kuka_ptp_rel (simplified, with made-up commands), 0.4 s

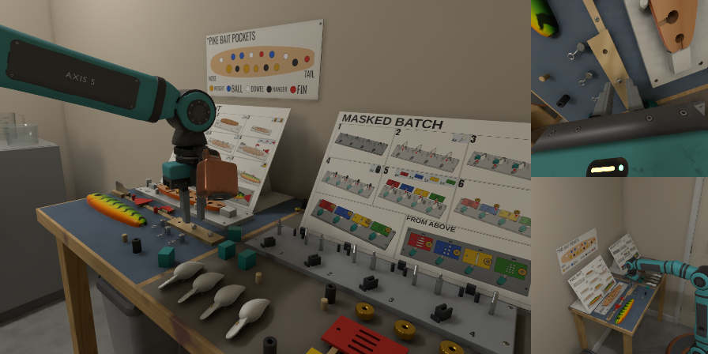R joints 60 5 100 0 74 89, 382 -558 41, 0 0 -100, 52 -85 0, 23. Base. Camera -267 -637 300, 96 -11 -26, -11 -99 3

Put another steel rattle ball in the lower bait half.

PTP_REL {A1 -0.09, A2 0.34, A3 1.17, A4 0.00, A5 -1.52, A6 0.09}
